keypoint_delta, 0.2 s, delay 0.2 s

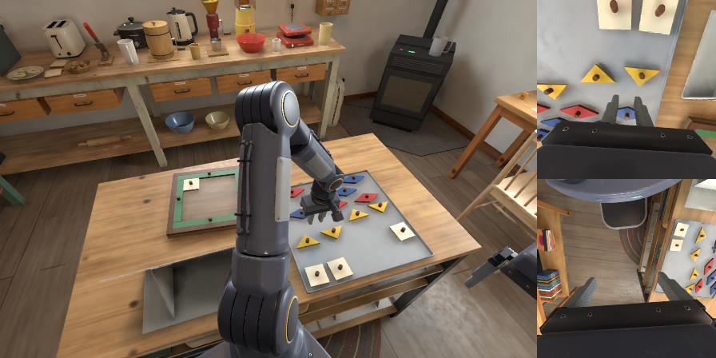R 355 405 113, 0 100 0, -47 0 88, 110. L 157 710 498, -1 100 5, -97 0 -26, 27. Base. Head 62 46. Camera 804, 0 72 69, 100 0 0

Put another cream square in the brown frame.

R500500500501500500501500500 L499507400502501491502501491 B500500500
